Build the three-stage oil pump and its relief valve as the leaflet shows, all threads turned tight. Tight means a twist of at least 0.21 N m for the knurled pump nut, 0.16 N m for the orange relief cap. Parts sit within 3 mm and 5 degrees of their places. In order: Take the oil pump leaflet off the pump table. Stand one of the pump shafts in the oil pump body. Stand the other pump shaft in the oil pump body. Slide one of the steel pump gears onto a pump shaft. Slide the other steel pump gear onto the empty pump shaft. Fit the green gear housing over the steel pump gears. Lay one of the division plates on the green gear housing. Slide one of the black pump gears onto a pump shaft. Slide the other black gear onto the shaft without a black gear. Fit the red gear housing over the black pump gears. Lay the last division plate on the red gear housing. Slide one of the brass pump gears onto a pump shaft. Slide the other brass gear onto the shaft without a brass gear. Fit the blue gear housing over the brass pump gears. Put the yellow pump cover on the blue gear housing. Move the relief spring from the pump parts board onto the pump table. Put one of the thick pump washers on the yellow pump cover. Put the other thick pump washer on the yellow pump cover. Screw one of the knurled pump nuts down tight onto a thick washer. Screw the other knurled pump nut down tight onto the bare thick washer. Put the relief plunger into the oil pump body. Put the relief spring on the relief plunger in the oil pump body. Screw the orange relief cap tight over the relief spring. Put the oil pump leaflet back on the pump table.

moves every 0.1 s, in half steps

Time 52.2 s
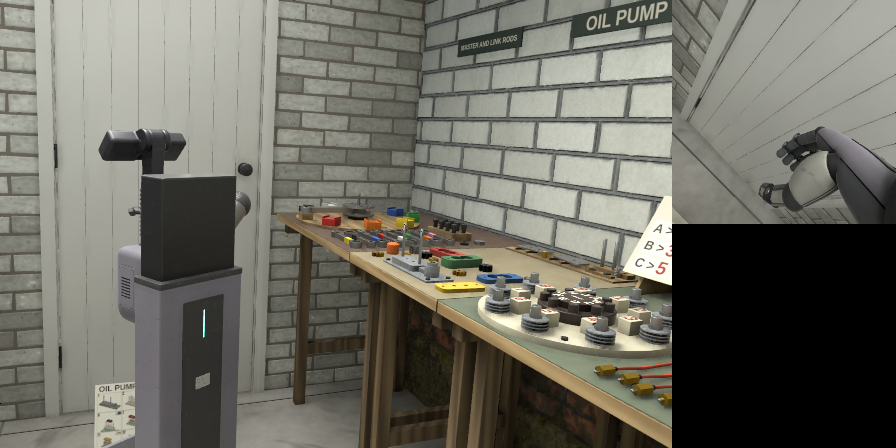C509 R341609759500600500464500593036t513515604i518564605m504564605r490564602e423566720

R498478498e500480500
R498468498e500468500
R498458498e500458500
R500448498e500450500
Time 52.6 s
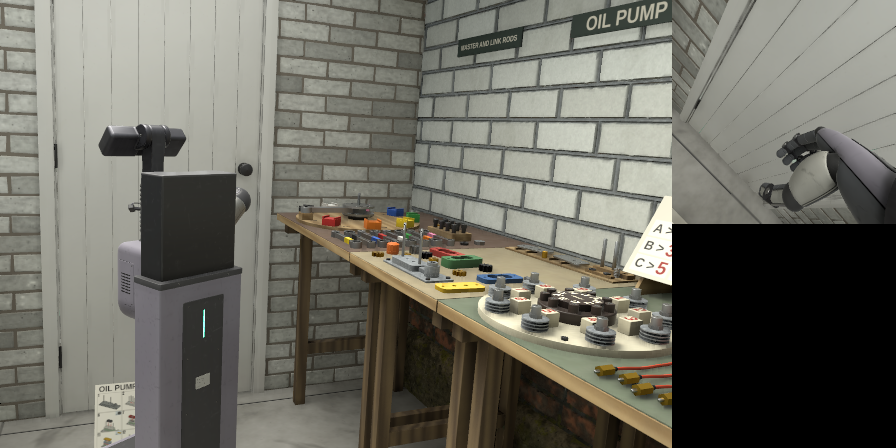C509 R341605759500600500464500593036t513515604i518564605m504564605r490564602e423562720

R500440498e502444500
R500432498e502440498
R500432498e500440498
R500436498e500442498
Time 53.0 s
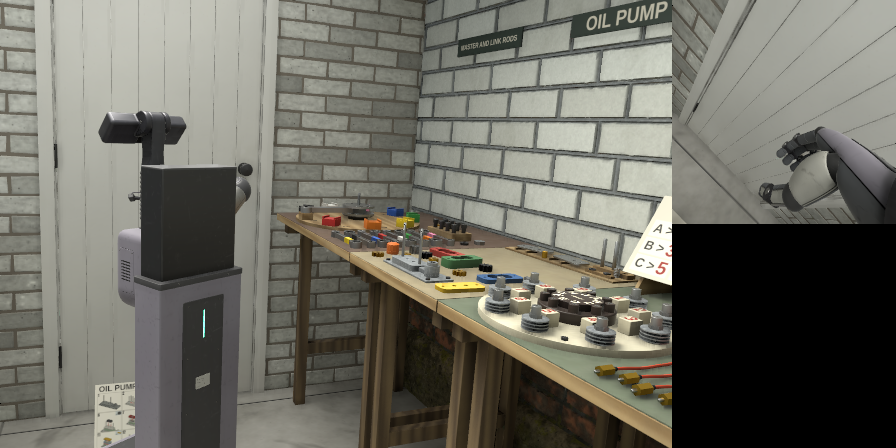C509 R341596759500600500464500593036t513515604i518564605m504564605r490564602e423553719

R500440498e500444500
R500440498e500444500
R500440498e500444500
R500442498e500444500
